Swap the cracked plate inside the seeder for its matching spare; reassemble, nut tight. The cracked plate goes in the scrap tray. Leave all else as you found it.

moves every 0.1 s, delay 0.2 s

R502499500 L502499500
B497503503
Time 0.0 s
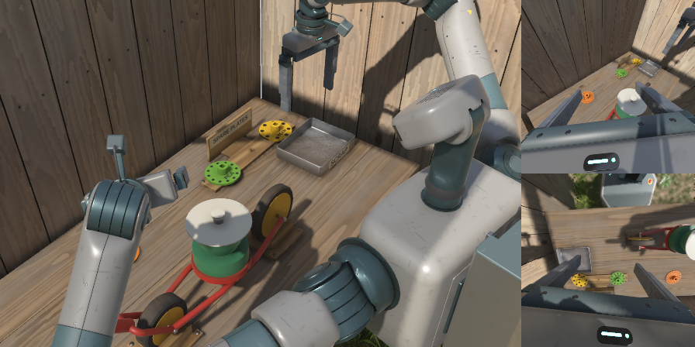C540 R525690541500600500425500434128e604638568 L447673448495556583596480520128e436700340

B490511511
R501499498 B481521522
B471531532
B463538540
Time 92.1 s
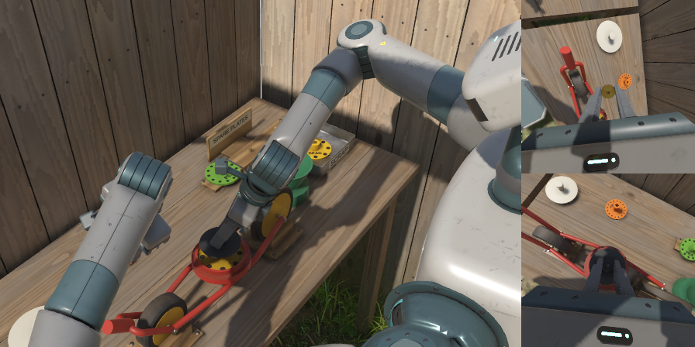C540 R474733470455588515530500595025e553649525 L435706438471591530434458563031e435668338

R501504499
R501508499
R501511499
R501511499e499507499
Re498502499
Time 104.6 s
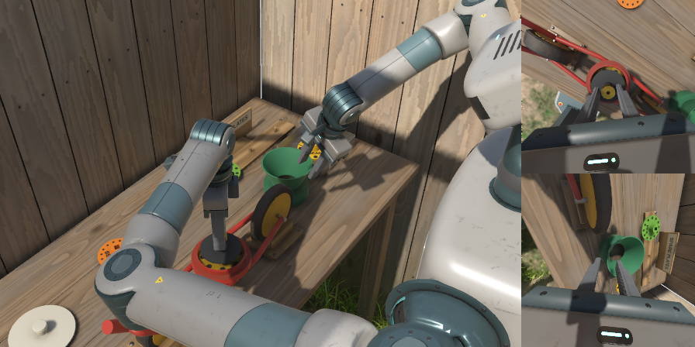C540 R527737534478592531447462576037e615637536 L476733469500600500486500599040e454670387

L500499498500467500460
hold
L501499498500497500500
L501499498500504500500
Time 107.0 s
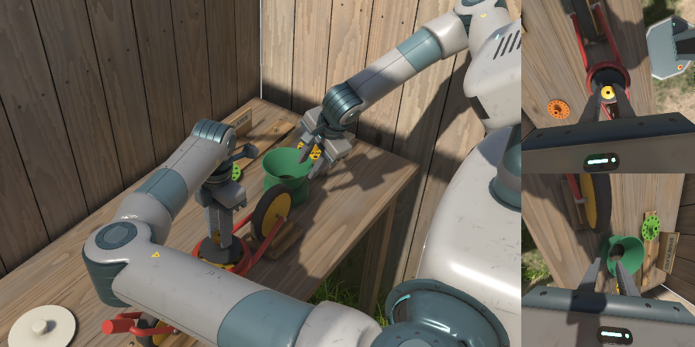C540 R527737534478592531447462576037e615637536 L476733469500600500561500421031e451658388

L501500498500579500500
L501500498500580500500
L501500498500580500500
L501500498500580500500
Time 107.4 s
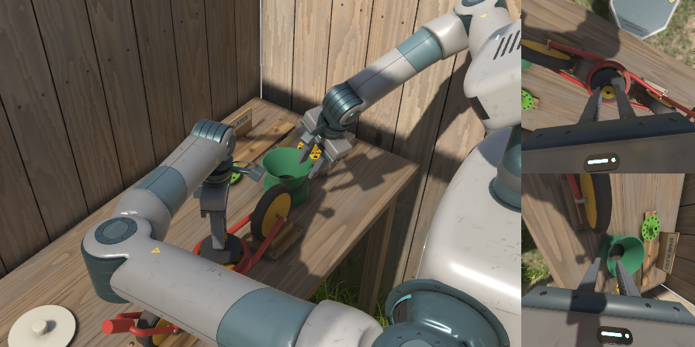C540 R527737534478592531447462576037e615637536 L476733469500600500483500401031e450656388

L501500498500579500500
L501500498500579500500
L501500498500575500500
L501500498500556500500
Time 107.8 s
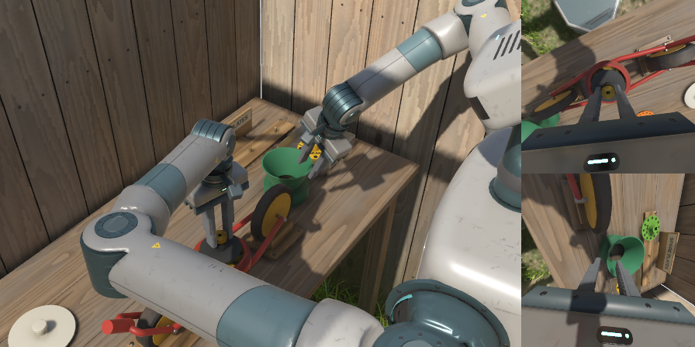C540 R527737534478592531447462576037e615637536 L476733469500600500422500438031e450654388

L501500498500534500500
hold
hold
hold
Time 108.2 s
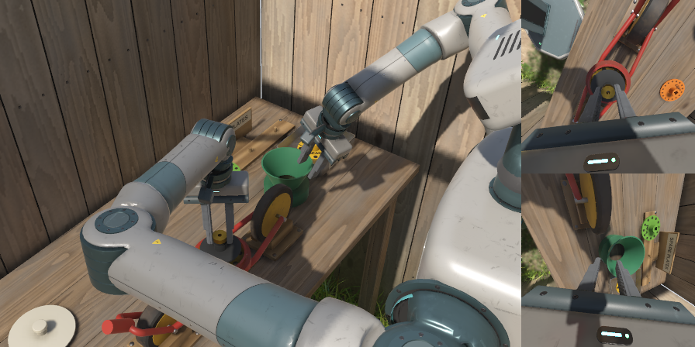C540 R527737534478592531447462576037e615637536 L476733469500600500400500501031e450652389

hold
L501499498500499500510
L501499498500498500509
L500499498500494500500
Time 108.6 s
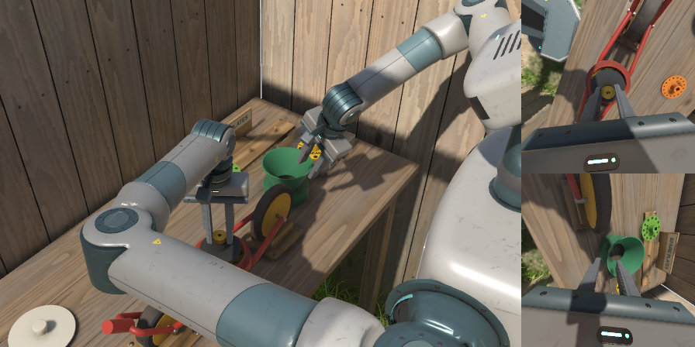C540 R527737534478592531447462576037e615637536 L476733469500600500400500504031e450652389

L500499499500487500500
L500499499500468500500
L500499499500449500500
L500499499500433500500
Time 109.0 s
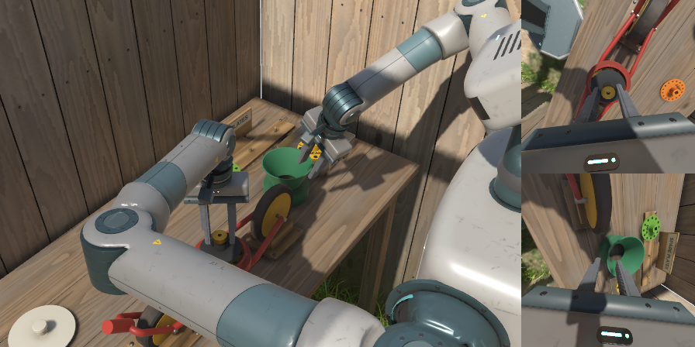C540 R527737534478592531447462576037e615637536 L476733469500600500400500496040e450652389

L500499498500426500500
L500499498500422500500
L501499498500421501500
L501499499500421501500
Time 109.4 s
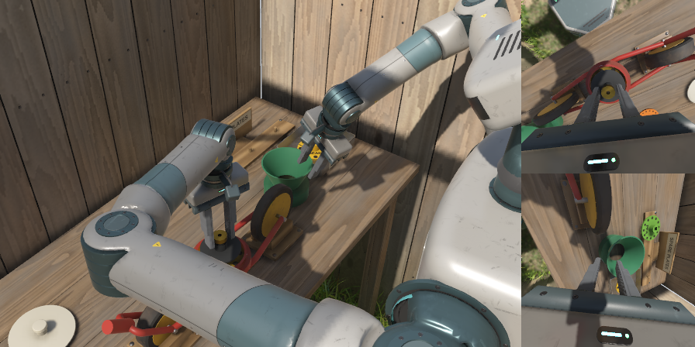C540 R527737534478592531447462576037e615637536 L476733469500600500424500435040e450653389

L501499499500421500500
L500499499501421500500e502512500
L500499498501421500500
L500499498500421500500
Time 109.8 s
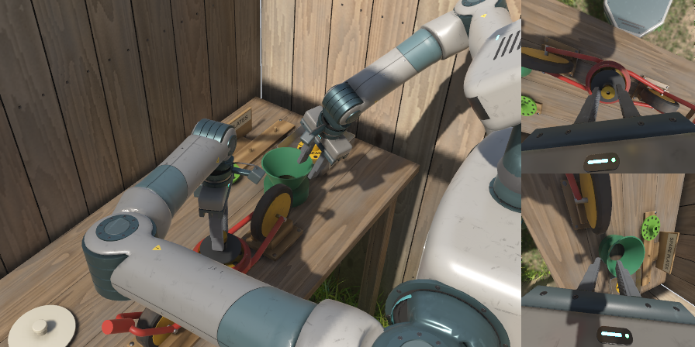C540 R527737534478592531447462576037e615637536 L476733469500600500496500400040e451655389

L501499498500421500500
L500499499500421500500
L501499499500421500500
L501499499500420500500
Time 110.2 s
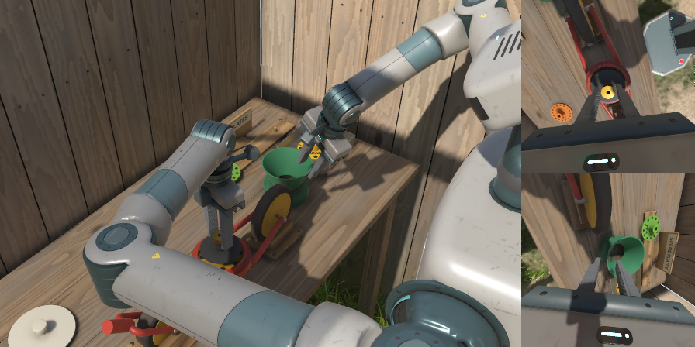C540 R527737534478592531447462576037e615637536 L476733469500600500571500430040e451658388

L501499499500420501500
L500499498500421501500
L500499498500421501500
L500499498501421500500
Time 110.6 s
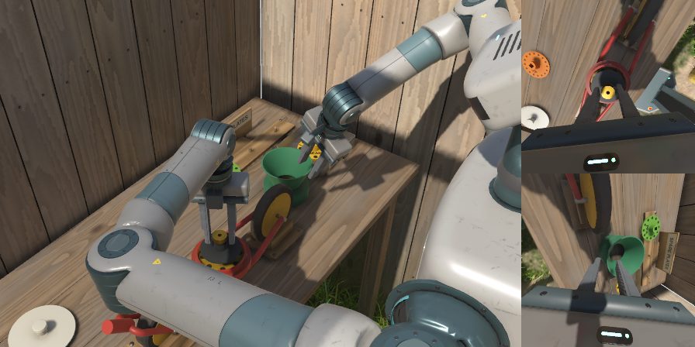C540 R527737534478592531447462576037e615637536 L476733469500600499600500506040e452661388

L500499498500421500500
L500499499501421500500
L501499498500421500500e507518502
L501499499500420501500
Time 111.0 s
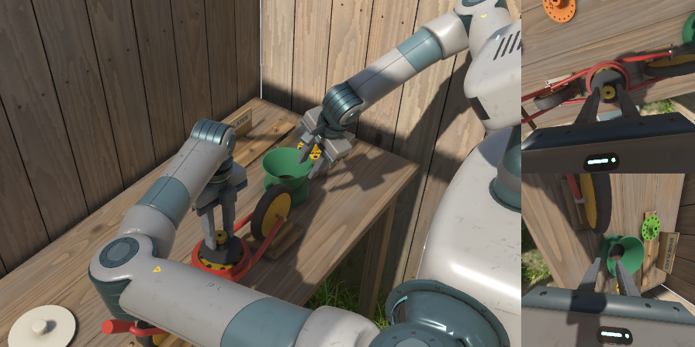C540 R527737534478592531447462576037e615637536 L476733469500600500563500577040e452665387

L501499498500420500500
L500499498500420500500
L500499498500425500500
L500500498500444500500
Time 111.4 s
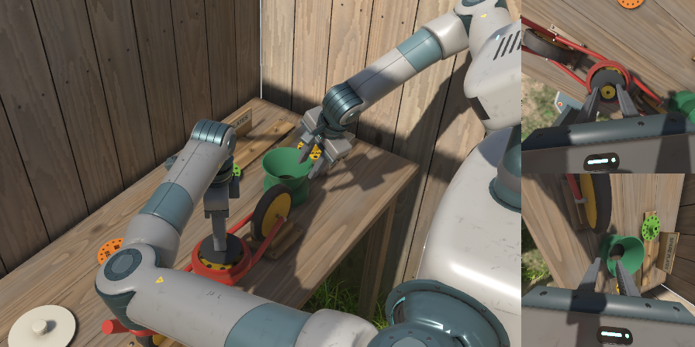C540 R527737534478592531447462576037e615637536 L476733469500600500485500599040e454670387

L500499499500467500460
hold
L501499499500497500500
L501499499500504500500
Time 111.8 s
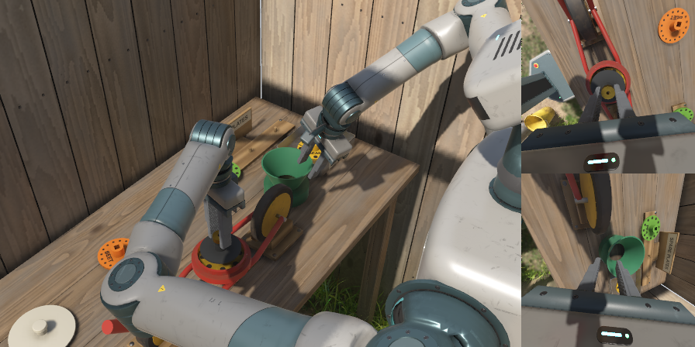C540 R527737534478592531447462576037e615637536 L476733469500600500435500576030e455674387

L501499499500512500500
L501499499500531500500
L501499498500551500500
L500499498500567500500
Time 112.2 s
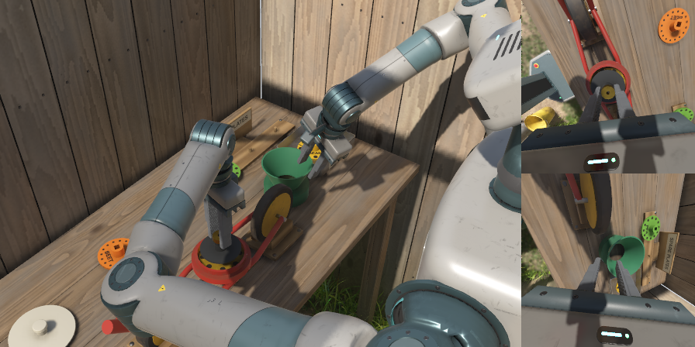C540 R527737534478592531447462576037e615637536 L476733469500600500437500578030e455674387

L500499498500575500500
L500499498500578500500
L500499498500579500500
L500499498500579500500
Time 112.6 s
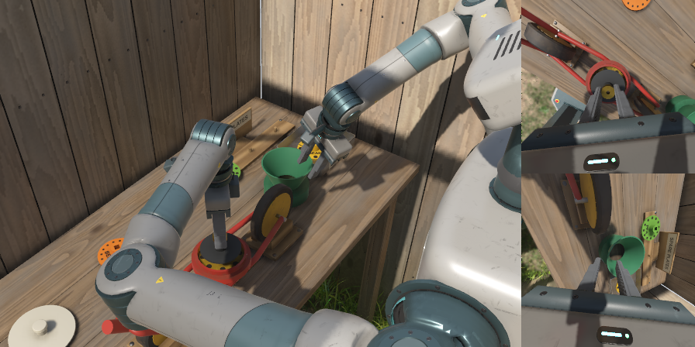C540 R527737534478592531447462576037e615637536 L476733469500600500499500600029e454670387

L500499498500579500500
L500499498500579500500
L500499499500579500500
L500499499500579500500
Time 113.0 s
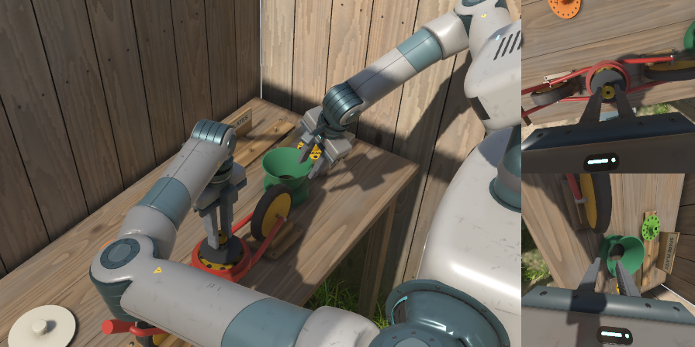C540 R527737534478592531447462576037e615637536 L476733469500600500573500568029e452665387

L501499499500579500500
L501499499500579500500
L501499499500579500500
L501499499500580500500
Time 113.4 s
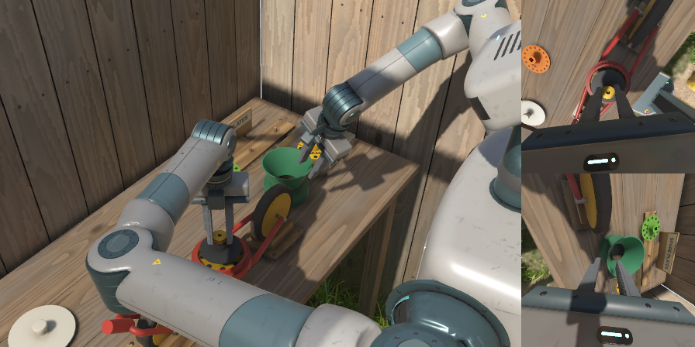C540 R527737534478592531447462576037e615637536 L476733469500600500600500492029e451661388

L501499498500580500500
L501499498500580500500
L501499498500579500500
L501499498500579500500
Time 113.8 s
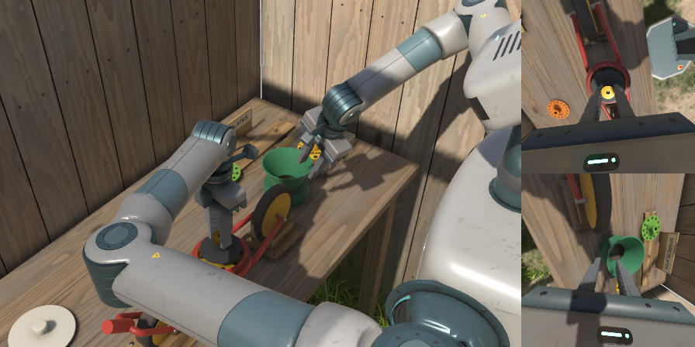C540 R527737534478592531447462576037e615637536 L476733469500600500561500421029e451658388

L501499498500579500500
L501499498500580500500
L501499498500580500500
L501499498500580500500
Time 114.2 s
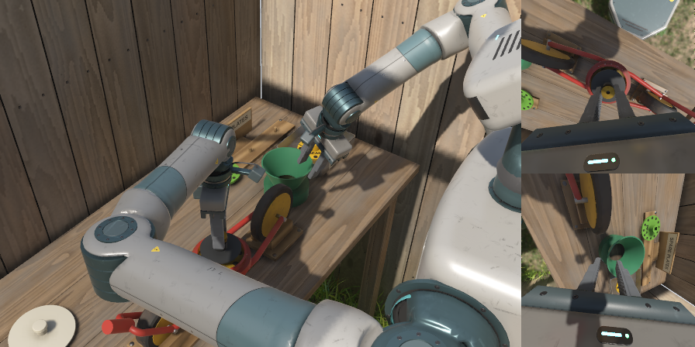C540 R527737534478592531447462576037e615637536 L476733469500600500483500401029e450655388

L501499498500579500500
L501499498500579500500
L501499498500575500500
L501499498500556500500
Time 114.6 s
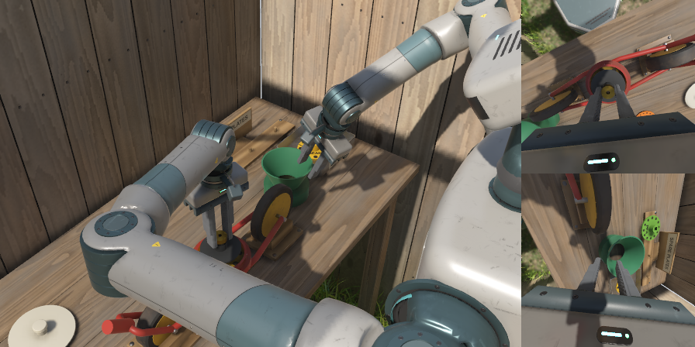C540 R527737534478592531447462576037e615637536 L476733470500600500416501446029e450653388

L501499498500534500500
hold
hold
hold
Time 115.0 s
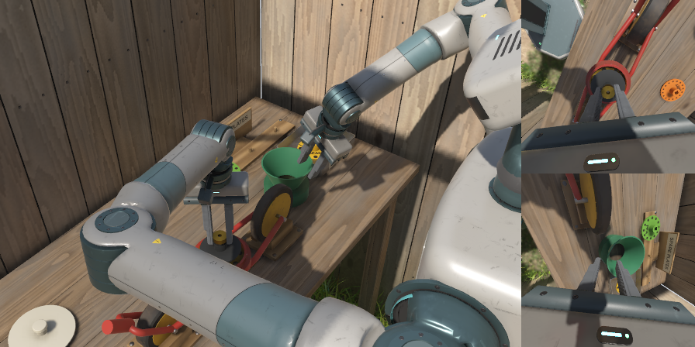C540 R527737534478592531447462576037e615637536 L476733470501600500400501501029e450652389

hold
L501499498500499500511
L501499498500498500500
L500499498500494501500
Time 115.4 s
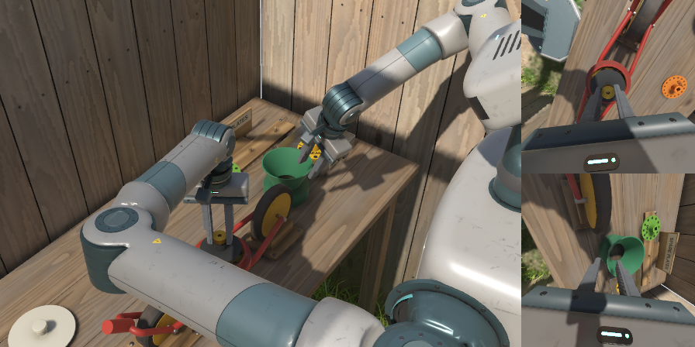C540 R527737534478592531447462576037e615637536 L476733470501600500400501504029e450652389

L500499498500487501500
L500499498500468500500
L500499499500449500500
L500499499500433500500
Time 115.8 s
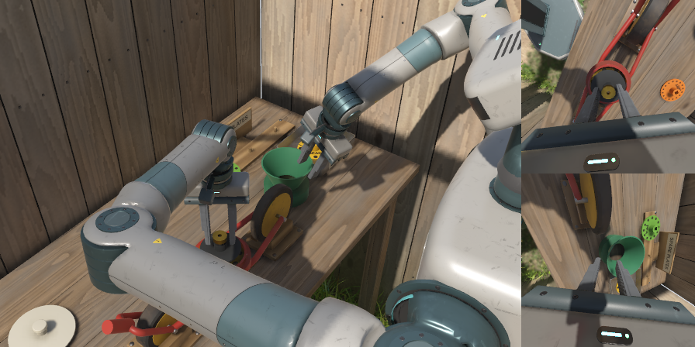C540 R527737534478592531447462576037e615637536 L476734469500600500400500496040e450652389

L500499499500426500500
L500499499500422500500
L500499498500421500500e502511500
L500499498500421500500
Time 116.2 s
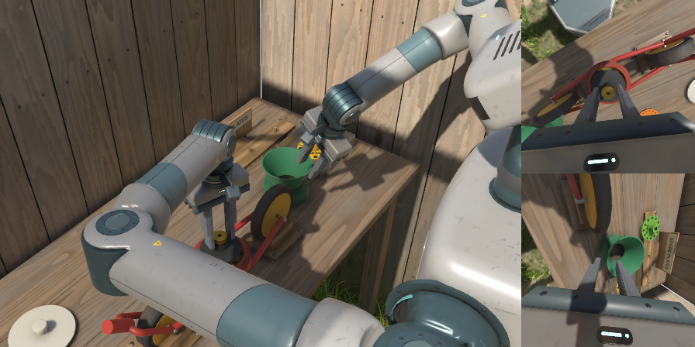C540 R527737534478592531447462576037e615637536 L476734469500600500424500435040e451653389

L500499498500421500500
L501499499501421500500
L501499499501421501500
L501499498500421501500
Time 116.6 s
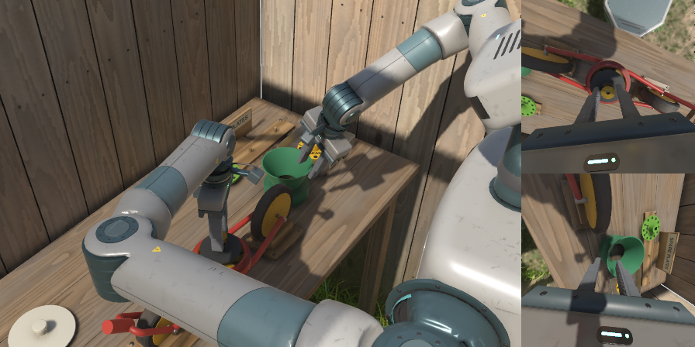C540 R527737534478592531447462576037e615637536 L476733469500600500496500400040e451656388

L500499498500421500500
L500499499500421500500
L500499498500421500500
L501499498500420500500
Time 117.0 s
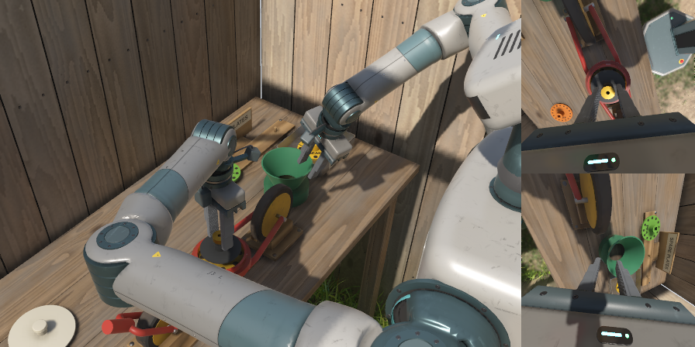C540 R527737534478592531447462576037e615637536 L476733469500600500571500430040e451658388

L501499499501420500500
L501499499501421501500
L500499498500421501500
L501499498500421500500
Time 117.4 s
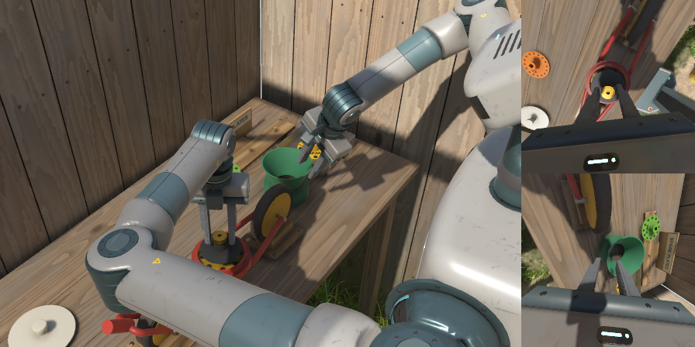C540 R527737534478592531447462576037e615637536 L476733469500600500600500506040e451661388

L500499499500421500500
L500499499500421500500
L500499499500421500500e506518500
L500499498500421500500
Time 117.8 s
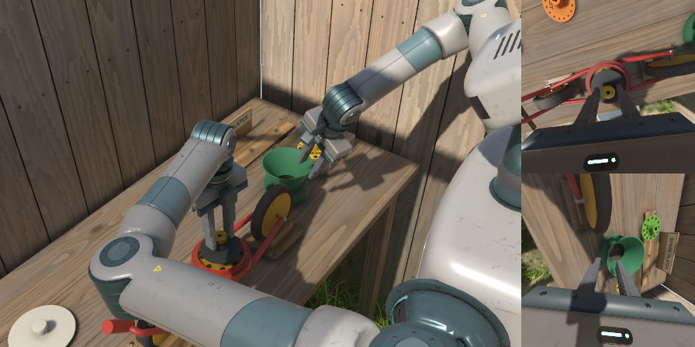C540 R527737534478592531447462576037e615637536 L476733469500600500563500577040e452664387

L501499498500420500500
L501499498500420501500
L501499499500424501500
L500499498500444501500
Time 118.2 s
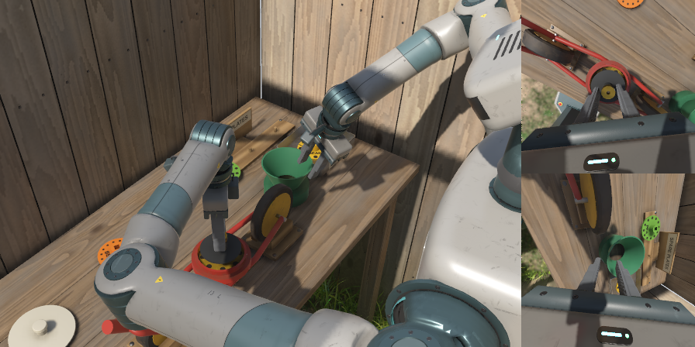C540 R527737534478592531447462576037e615637536 L476734469501600500496500600040e454670387

L500499499500467500460
hold
L501499498500496500500
L501499498500504500500
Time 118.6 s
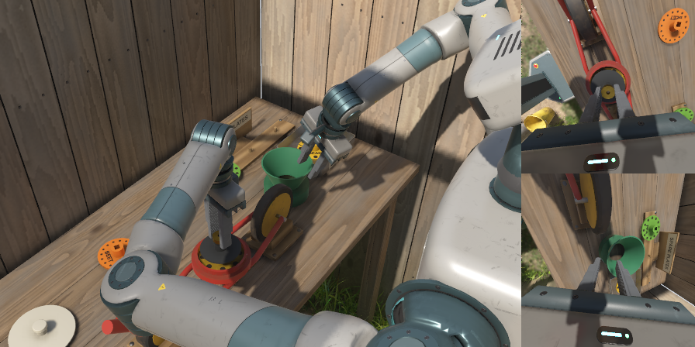C540 R527737534478592531447462576037e615637536 L476733469500600500435500576029e455674387

L501499498500512500500
L501499498500532500500
L501499498500551500500
L501499498500567500500
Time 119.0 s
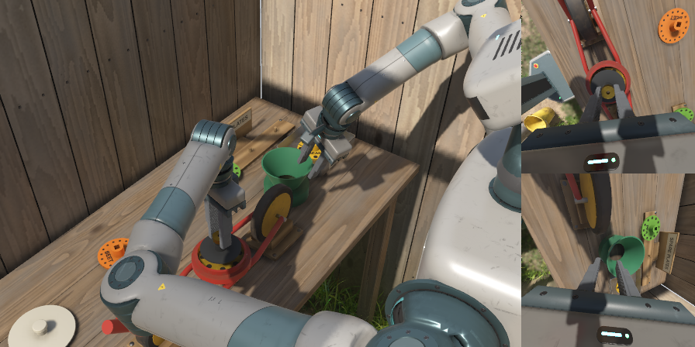C540 R527737534478592531447462576037e615637536 L476733469500600500437500578029e455674387

L501499498500575500500
L501499498500578500500
L501499498500579500500
L501499498500579500500
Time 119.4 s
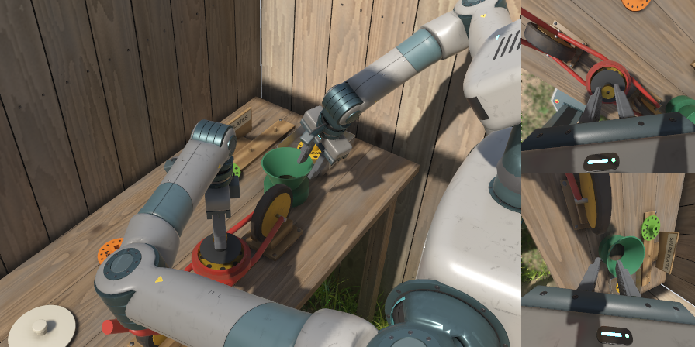C540 R527737534478592531447462576037e615637536 L476733469500600500499500600029e454670387

L501499498500579500500
L501499498500579500500
L501499498500579500500
L501499498500579500500
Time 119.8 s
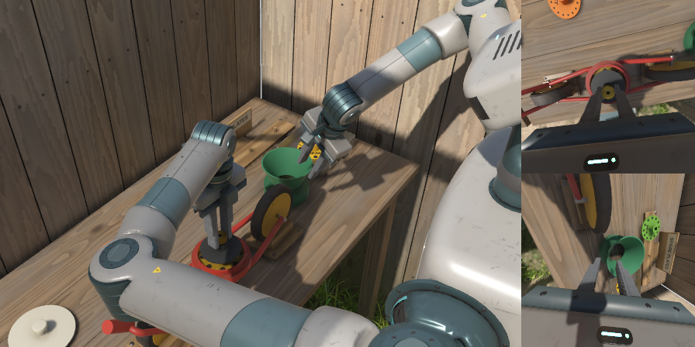C540 R527737534478592531447462576037e615637536 L476733469500600500573500568029e452665387

L501500498500580500500
L501500498500580500500
L501500498500580500500
L501500498500579500500
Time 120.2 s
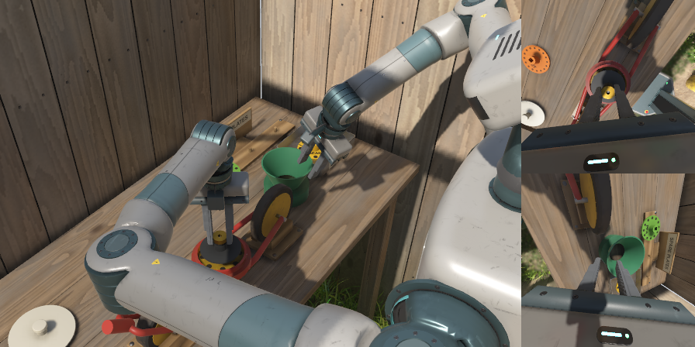C540 R527737534478592531447462576037e615637536 L476734469500600500600500492029e451661387

L501500498500579501500
L501500498500579501500
L501500498500579501500
L501500498500579500500
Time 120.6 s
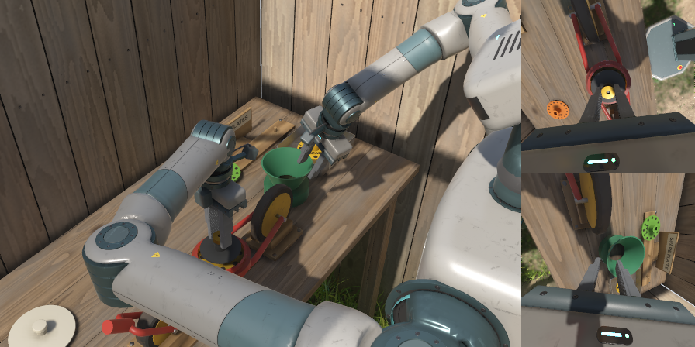C540 R527737534478592531447462576037e615637536 L476734469500600500561500421029e451658388

L501500498500580500500
L501500498500580500500
L501500498500580500500
L501500498500579500500
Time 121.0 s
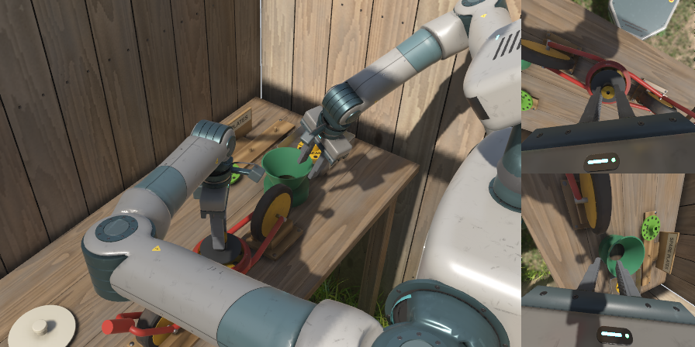C540 R527737534478592531447462576037e615637536 L476734469500600500483500401029e451655388

L501500498500579500500
L501500498500579500500
L501500498500576500500
L501500498500557500500
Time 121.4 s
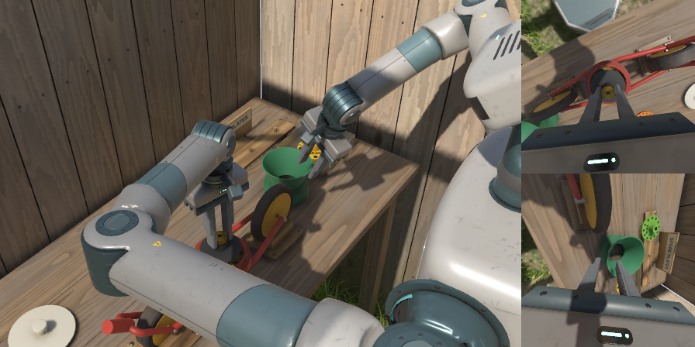C540 R527737534478592531447462576037e615637536 L476734469500600500416500446029e451653389

hold
hold
hold
hold
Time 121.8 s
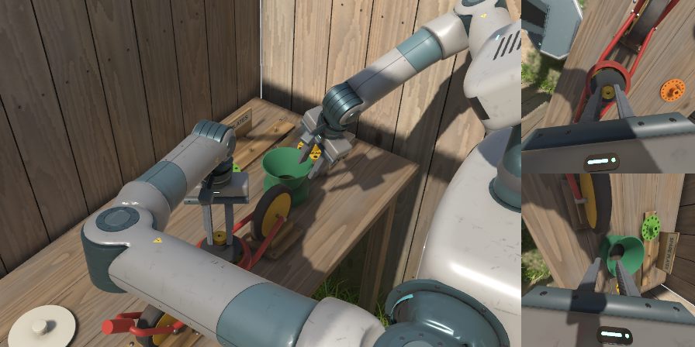C540 R527737534478592531447462576037e615637536 L476734469500600500400500501029e451652389

hold
L500499498
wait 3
L501499498500499500511
L501499498500498500500
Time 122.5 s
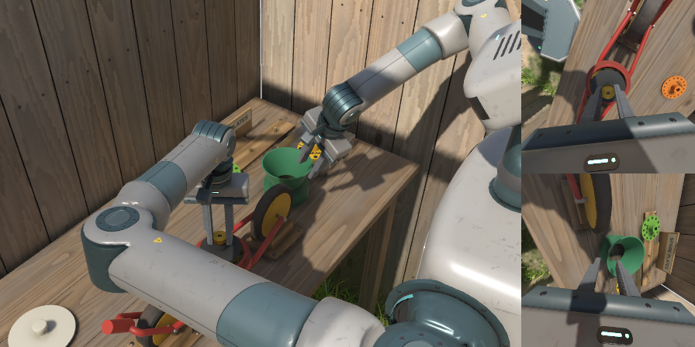C540 R527737534478592531447462576037e615637536 L476734469500600500400500504029e450652389

L501499499500495500500
L500499499500488500500
L500499499500470500500
L500499499501452500500
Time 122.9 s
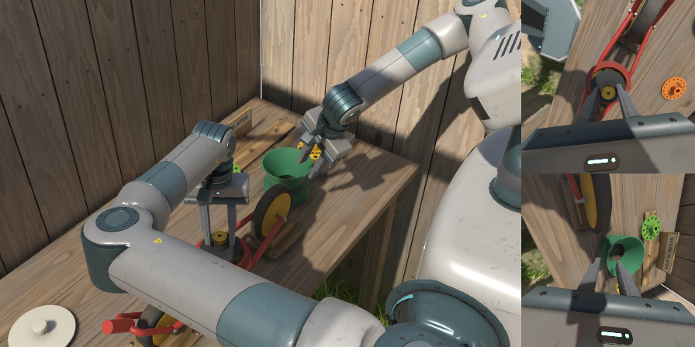C540 R527737534478592531447462576037e615637536 L476734469500600500400500502040e451652389

L500499498501438500500
L501499498501431500500
L501499498500428500500
L501499499500427500500
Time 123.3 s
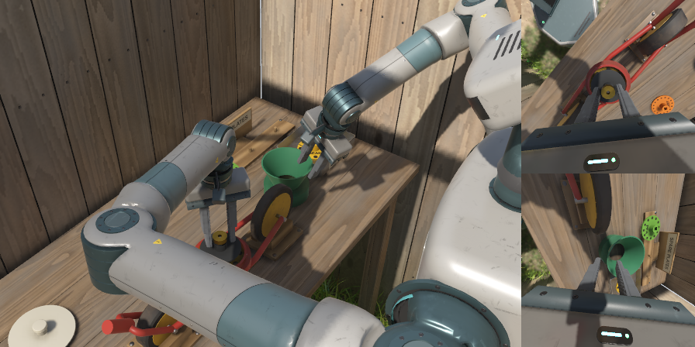C540 R527737534478592531447462576037e615637536 L476734469500600500404500471040e450653389

L500499499500427500500
R500499499 L500499499500427500500
L500499498500427500500
L500499498500427500500
